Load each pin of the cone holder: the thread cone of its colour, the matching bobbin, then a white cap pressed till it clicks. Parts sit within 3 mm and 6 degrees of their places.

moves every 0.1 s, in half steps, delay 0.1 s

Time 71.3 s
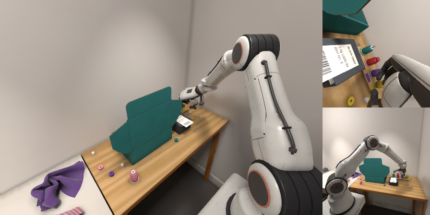C532 R552647484517591537410499544018t524539655i524595657m509561605r486557593l469555585e571526367

R544564483498514499500
R524560489500510500500
R509544494
R502526497
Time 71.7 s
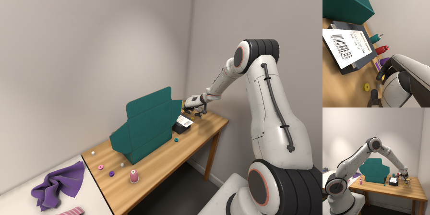C532 R560660481520592533415499553018t524539655i524595657m509561605r486558594l469555585e575530369

R498510499
hold
hold
hold
R502510497
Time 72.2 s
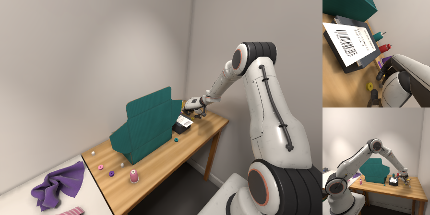C532 R560663481520592534415500553018t524539655i524595657m509561605r486558594l469555585e575532371

R504522498
R503526499
R501520498
R500516496
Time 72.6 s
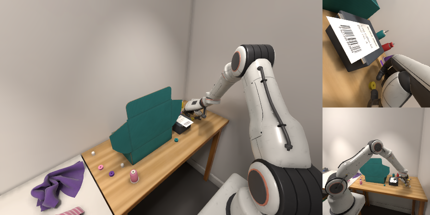C532 R561668481520592534415500553018t524539655i524595657m509561605r486558594l469555585e575535373

R499512497
hold
hold
Rt500502500i500498500
R501498498t500505500i500496500
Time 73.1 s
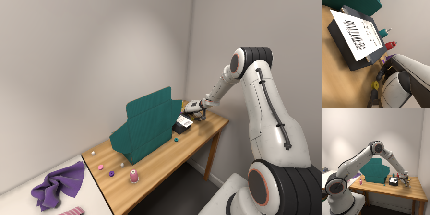C532 R561670481520592534415499552018t524539654i524594656m509561605r486558594l469555585e575536374

hold
Ri500496500
Rt500502500i500496501
Ri500496501
